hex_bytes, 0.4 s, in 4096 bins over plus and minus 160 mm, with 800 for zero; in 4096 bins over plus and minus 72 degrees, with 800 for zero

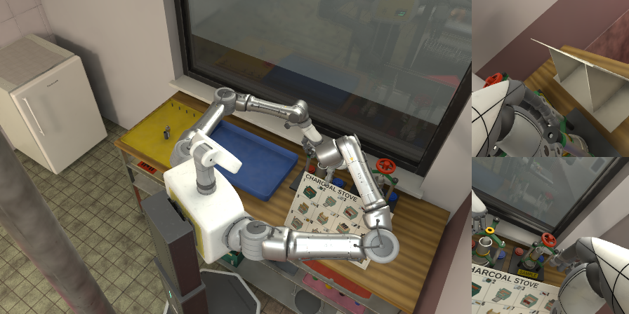R 381 1152 956, 0 100 0, 81 0 58, 104, tips 9 -10 133, 25 112 135, 6 113 135, -11 113 131. L 349 1372 1279, 0 100 1, -73 -1 69, 21, tips 16 -33 133, 25 -69 135, 6 -71 135, -11 -45 61. Base. Camera 2407, -1 74 67, 100 1 0

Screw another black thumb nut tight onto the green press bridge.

8048048018008008000008008008008008008008008008008008008008057F37FF809801CC9F0E8087F48068008008007FF7ED80A8007F37F6800800800
